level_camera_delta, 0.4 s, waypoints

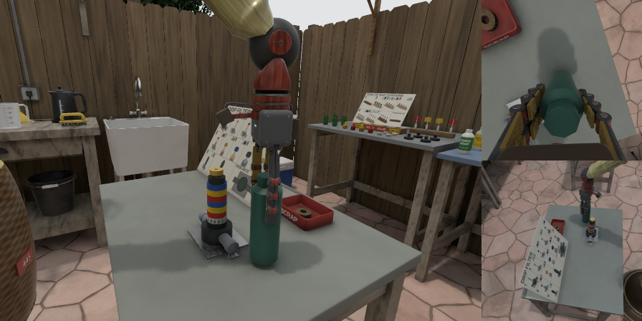R 53 212 445, 0 100 -1, 15 -1 -99, 57. Base. Camera 338, 1 27 96, 100 -2 0

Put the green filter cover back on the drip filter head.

R493426505500399500491 B500500500
